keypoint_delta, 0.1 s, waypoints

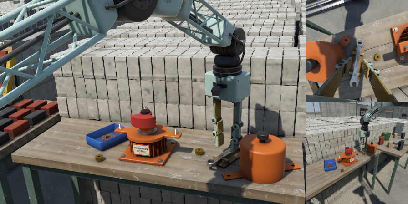R 211 534 1030, 0 100 0, -70 0 72, 46. Camera 1402, -2 34 94, 100 7 0

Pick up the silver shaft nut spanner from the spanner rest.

R500527499494500508507500493
